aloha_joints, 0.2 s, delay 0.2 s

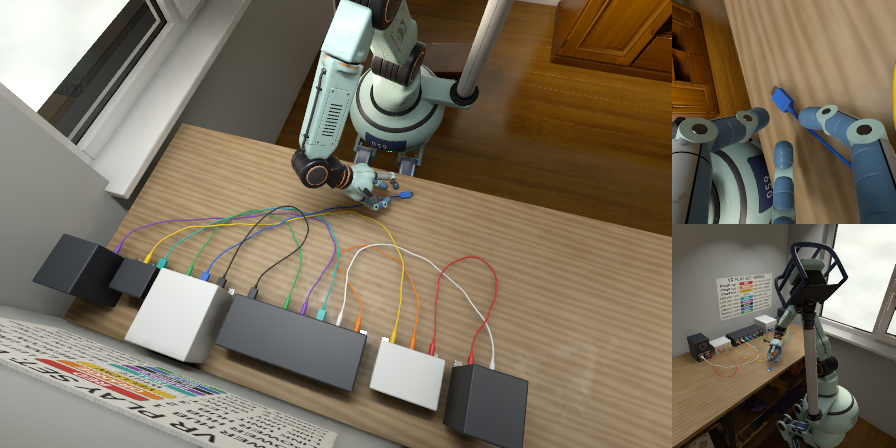R joints 13 16 115 39 77 27, 324 70 830, -34 67 -66, 29 -59 -75, 30, tips 0 -23 147, 20 12 147, -19 11 147. Torso joints 97. Base. Camera 796 126 1649, -38 -18 -91, -31 95 -6
[0.230, 0.283, 2.002, 0.675, 1.348, 0.468, 0.21, 0.000, -0.023, 0.147, 0.020, 0.012, 0.147, -0.019, 0.011, 0.147, 0.097, 0.000, 0.000, 0.000]

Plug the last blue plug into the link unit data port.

[0.170, 0.260, 2.090, 0.726, 1.265, 0.466, 0.21, 0.000, -0.023, 0.147, 0.020, 0.012, 0.147, -0.019, 0.011, 0.147, 0.097, 0.000, 0.000, 0.000]
